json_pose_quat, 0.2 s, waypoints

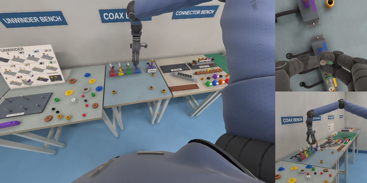R 840 -139 109, -7 2 -100, -94 33 7, 0, tips 0 -13 158, 15 7 159, -15 8 160. Base. Camera 133 -18 565, 63 -11 -77, -18 -98 0
{"arm": {"position": [0.840, -0.139, 0.109], "rotation": [0.021, 0.577, -0.816, -0.027], "gripper": 0.000, "thumb": [0.000, -0.013, 0.158], "index": [0.015, 0.007, 0.159], "middle": [-0.015, 0.008, 0.160]}, "base": [0.000, 0.000, 0.000]}

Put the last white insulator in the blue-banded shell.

{"arm": {"position": [0.839, -0.139, 0.109], "gripper": 0.033, "thumb": [0.000, -0.032, 0.159], "index": [0.015, 0.025, 0.160], "middle": [-0.015, 0.030, 0.160]}, "base": [-0.001, 0.000, 0.000]}
